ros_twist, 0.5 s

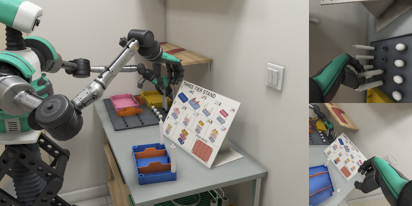R 553 -176 398, 12 11 -99, 75 64 16, 29, tips 15 25 124, 21 69 125, 4 69 125, -12 70 122, -28 72 109. L 660 500 130, 28 49 -83, -87 50 1, 12, tips 15 -30 124, 23 -56 126, 7 -58 126, -10 -41 60, -21 -40 55. Base. Camera 380 -1168 694, 12 93 -34, 99 -14 -4

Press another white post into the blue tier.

right_twist: {linear: {x: 0.000, y: 0.000, z: 0.000}, angular: {x: 0.00, y: 0.00, z: 0.00}}
right_gripper: {position: 0.030}
right_thumb: {thumb_x: 0.000, thumb_y: 0.000, thumb_z: 0.000}
right_index: {index_x: 0.000, index_y: 0.000, index_z: 0.000}
right_middle: {middle_x: 0.000, middle_y: 0.000, middle_z: 0.000}
right_ring: {ring_x: 0.000, ring_y: 0.000, ring_z: 0.000}
right_little: {little_x: 0.000, little_y: 0.000, little_z: 0.000}
left_twist: {linear: {x: -0.108, y: -0.136, z: 0.086}, angular: {x: 0.01, y: -0.01, z: -0.25}}
left_gripper: {position: 0.000}
left_thumb: {thumb_x: 0.000, thumb_y: -0.004, thumb_z: 0.000}
left_index: {index_x: 0.000, index_y: 0.000, index_z: 0.000}
left_middle: {middle_x: 0.000, middle_y: 0.000, middle_z: 0.000}
left_ring: {ring_x: 0.000, ring_y: 0.000, ring_z: 0.000}
left_little: {little_x: -0.001, little_y: 0.000, little_z: -0.002}
cmd_vel: {linear: {x: 0.000, y: 0.000}, angular: {z: 0.000}}
